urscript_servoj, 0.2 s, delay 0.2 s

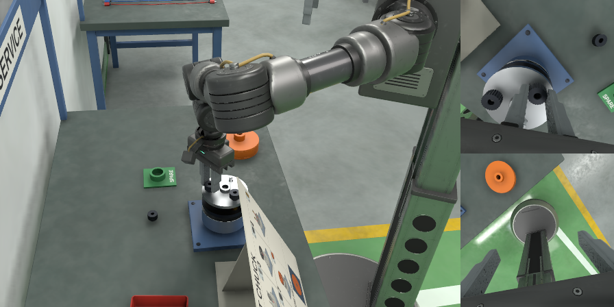R joints 115 14 -72 143 -83 34 -135, 299 -101 411, 0 0 -100, 0 -100 0, 110. L joints 91 54 -113 116 -70 -9 32, 425 364 142, 0 0 -100, 88 -48 0, 24. Torso joints 896. Base. Camera 130 1256 957, 21 -76 -61, -96 -29 3
servoj([2.0130, 0.2435, -1.2500, 2.4984, -1.4473, 0.5883, -2.3487]) # right
rq_move(0) # right
servoj([1.5806, 0.9494, -1.9689, 2.0321, -1.2160, -0.1615, 0.5564]) # left
rq_move(198) # left
set_torso([0.896])
set_base([0.000, 0.000, 0.0000])

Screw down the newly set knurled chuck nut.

servoj([2.0114, 0.2433, -1.2521, 2.4945, -1.4491, 0.5875, -2.3538]) # right
servoj([1.6067, 0.9400, -2.0079, 2.0248, -1.1949, -0.1527, -0.4628]) # left
rq_move(212) # left
